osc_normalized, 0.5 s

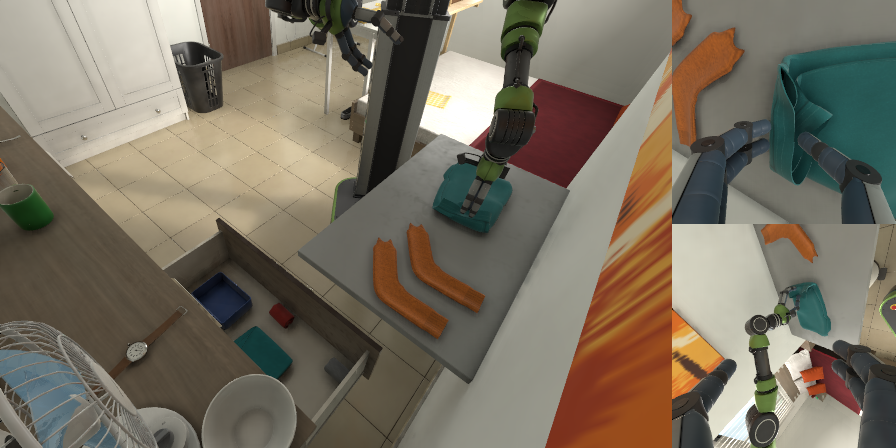R 565 -153 1229, 11 81 -57, -56 -42 -71, 105, tips 0 -61 146, 12 60 147, -12 60 147. L 656 146 899, 31 -16 -94, -84 42 -35, 29, tips 0 24 145, 12 -22 147, -12 -23 147. Base. Camera 1318 -200 1487, -68 -1 -73, -8 99 7

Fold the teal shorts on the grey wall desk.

[0.000, 0.000, 0.000, 0.000, 0.000, 0.000, -0.67, 0.000, 0.000, 0.000, 0.000, 0.000, 0.000, 0.000, 0.000, 0.000, -0.016, 0.007, 0.101, 0.000, 0.000, 0.000, 0.55, 0.000, 0.000, 0.000, 0.000, 0.000, 0.000, 0.000, 0.006, -0.001, 0.000, 0.000, 0.000]
